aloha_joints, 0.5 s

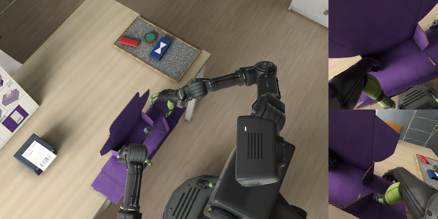R joints 18 61 -36 125 38 -54 68, 432 -205 819, 5 42 -91, 99 -11 1, 55, tips 19 24 125, 21 93 126, 4 95 125, -13 97 121, -27 96 107. L joints 51 23 -61 107 45 -96 68, 421 26 818, -36 -13 -92, -93 4 36, 96, tips 14 16 120, 21 -104 125, 4 -103 124, -16 -103 121, -28 -101 104. Torso joints 372. Base. Camera 159 422 2306, 16 -39 -91, -89 -46 4
[0.886, 0.401, -1.063, 1.864, 0.790, -1.674, 1.188, 1.00, 0.014, 0.016, 0.120, 0.021, -0.104, 0.125, 0.004, -0.103, 0.124, -0.016, -0.103, 0.121, -0.028, -0.101, 0.104, 0.312, 1.067, -0.626, 2.177, 0.672, -0.944, 1.181, 0.58, 0.019, 0.024, 0.125, 0.021, 0.093, 0.126, 0.004, 0.095, 0.125, -0.013, 0.097, 0.121, -0.027, 0.096, 0.107, 0.372, 0.000, 0.000, 0.000]

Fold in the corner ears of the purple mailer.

[0.887, 0.401, -1.064, 1.865, 0.790, -1.674, 1.190, 1.00, 0.015, 0.014, 0.122, 0.021, -0.106, 0.124, 0.004, -0.106, 0.125, -0.013, -0.101, 0.122, -0.028, -0.101, 0.104, 0.313, 1.068, -0.626, 2.177, 0.674, -0.945, 1.181, 0.58, 0.019, 0.023, 0.125, 0.021, 0.094, 0.126, 0.004, 0.095, 0.125, -0.012, 0.097, 0.122, -0.028, 0.098, 0.106, 0.372, 0.000, 0.000, 0.000]
